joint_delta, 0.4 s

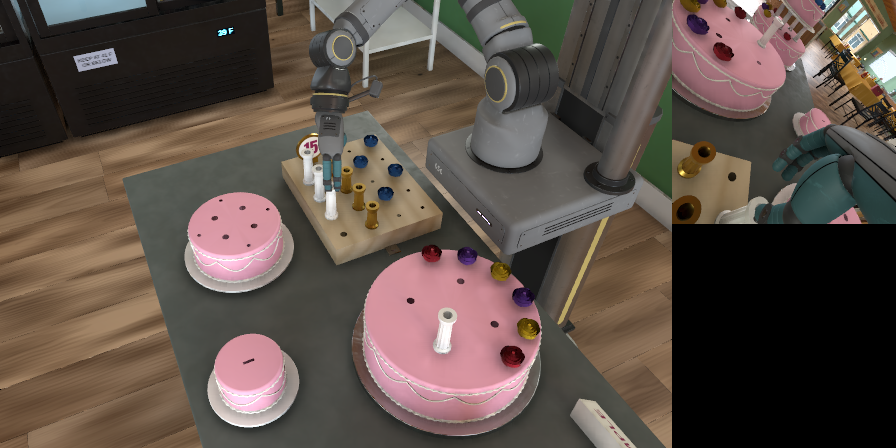R joints -87 -53 -91 122 -27 43 -53, 416 -22 906, 0 1 -100, 53 85 1, 33, tips 12 17 104, 20 62 105, 6 62 105. Torso joints 501. Base. Camera 733 697 1571, -29 -65 -70, -91 42 -2

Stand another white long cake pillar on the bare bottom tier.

R506493484495491500487499t500500500i500500500m500500500 B500500500
